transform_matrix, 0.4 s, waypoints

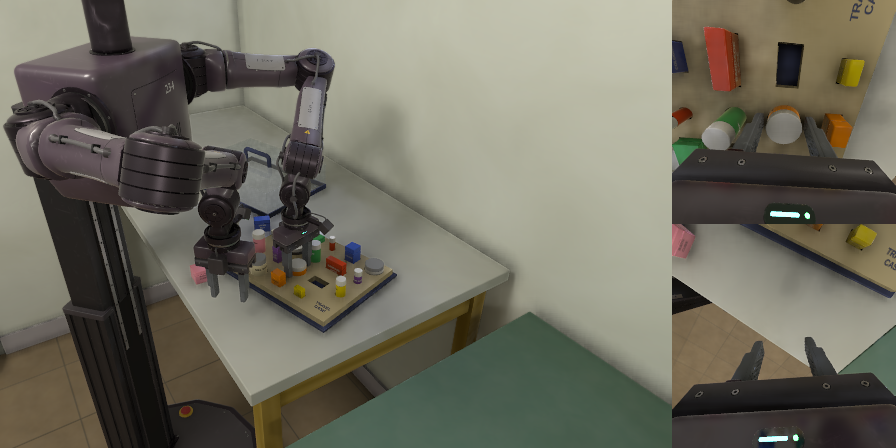R 287 -90 102, 0 0 -100, 100 1 0, 53. L 365 122 39, 0 0 -100, -45 -89 0, 53. Base. Camera 694 -855 771, -20 84 -51, 97 24 2
right matrix: -0.015 1.000 0.002 0.287 1.000 0.015 -0.001 -0.090 -0.001 0.002 -1.000 0.102; gripper: 0.053
left matrix: 0.893 -0.450 0.000 0.365 -0.450 -0.893 0.001 0.122 0.000 -0.001 -1.000 0.039; gripper: 0.053
base: 0.000 0.000 0.000

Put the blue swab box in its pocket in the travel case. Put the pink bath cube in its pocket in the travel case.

right matrix: -0.024 1.000 0.001 0.286 1.000 0.024 -0.001 -0.087 -0.001 0.001 -1.000 0.102
left matrix: 0.915 -0.404 0.001 0.369 -0.404 -0.915 0.000 0.133 0.001 0.000 -1.000 0.098
